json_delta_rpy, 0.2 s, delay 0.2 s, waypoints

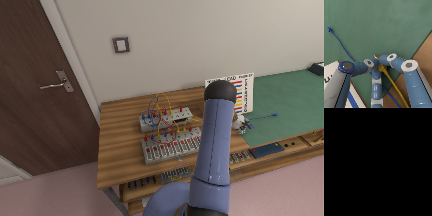R 425 -488 816, -8 -71 -70, 8 69 -72, 5, tips 0 -7 144, 12 4 145, -12 4 145. Base. Head -15 44. Camera 19 130 1509, 70 -19 -69, -26 -97 0

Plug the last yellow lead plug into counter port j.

{"arm": {"position": {"x": 2.6, "y": 9.7, "z": 30.0}, "rotation": {"roll": 0.1, "pitch": 0.3, "yaw": -0.3}, "grip": 0.10, "thumb": {"thumb_x": 0.0, "thumb_y": 15.1, "thumb_z": -9.2}, "index": {"index_x": -29.0, "index_y": -12.4, "index_z": -22.1}, "middle": {"middle_x": 28.0, "middle_y": -12.9, "middle_z": -20.9}}, "base": {"forward": -0.1, "left": -0.2, "turn_left": 0.0}}
